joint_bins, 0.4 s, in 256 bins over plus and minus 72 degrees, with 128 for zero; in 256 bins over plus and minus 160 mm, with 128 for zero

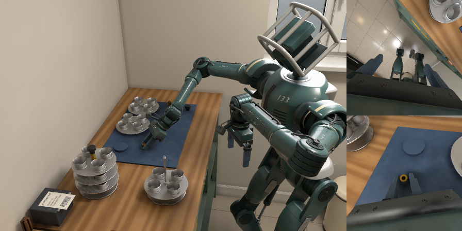R joints 83 60 -111 98 -146 38 73, 583 -330 29, 70 -1 -71, 0 -100 1, 27. L joints 109 42 -88 126 110 -93 84, 329 126 235, 0 0 -100, 0 -100 0, 110. Torso joints 415. Base. Camera 839 1053 1021, -24 -83 -51, -95 30 -4

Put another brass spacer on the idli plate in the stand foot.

128 128 128 128 128 128 128 0 128 128 128 128 128 128 128 255 128 128 128 128
